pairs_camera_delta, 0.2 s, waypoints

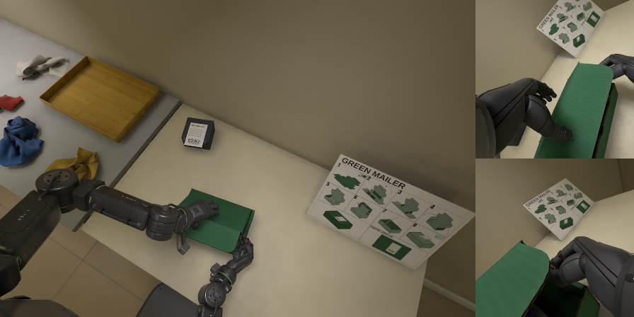R 16 268 896, -4 -70 71, 100 3 8, 0, tips 15 32 104, 17 45 106, 2 46 107, -10 36 101, -22 43 92. L -101 195 841, 1 45 89, -80 54 -26, 64, tips 12 -1 105, 18 -77 105, 4 -78 105, -10 -78 102, -23 -78 91. Base. Camera 1036, 1 -46 -89

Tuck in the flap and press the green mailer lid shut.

R: position x=-1 y=+0 z=+3 rotation rx=-0.2 ry=-0.2 rz=-0.3 grip=-1 thumb thumb_x=+3 thumb_y=+14 thumb_z=-6 index index_x=-1 index_y=-12 index_z=-5 middle middle_x=+1 middle_y=-5 middle_z=-2 ring ring_x=-1 ring_y=+1 ring_z=+0 little little_x=-11 little_y=-1 little_z=+0 | L: position x=+1 y=+7 z=+10 rotation rx=+1.0 ry=+1.3 rz=-0.4 grip=+1 thumb thumb_x=+0 thumb_y=+0 thumb_z=+0 index index_x=+0 index_y=+0 index_z=+0 middle middle_x=+0 middle_y=+1 middle_z=+0 ring ring_x=+0 ring_y=+0 ring_z=+0 little little_x=+0 little_y=-1 little_z=+0 | base forward=+0 left=+0 turn_left=+0.0
